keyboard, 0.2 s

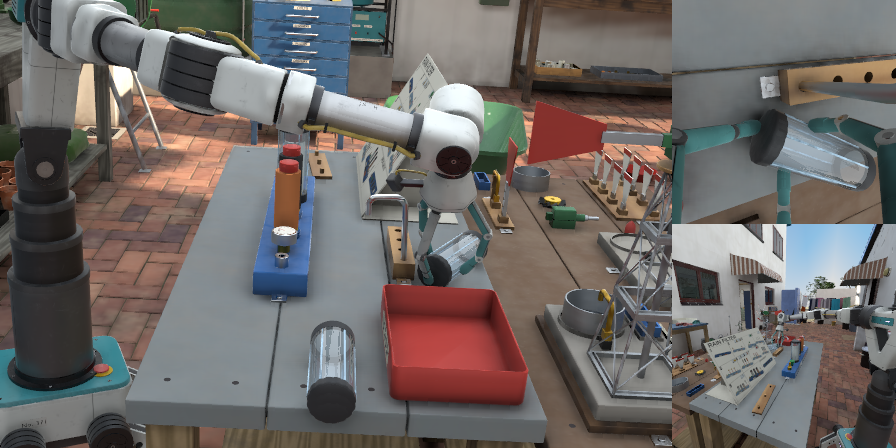R 202 541 1246, 6 94 35, 57 -32 76, 59, tips 0 -34 198, 32 18 199, -32 18 199. Base. Camera 574, 2 36 93, 100 -6 0

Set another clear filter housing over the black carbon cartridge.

> r10 s1 x15 thumb 0 -1 1 middle 1 0 0
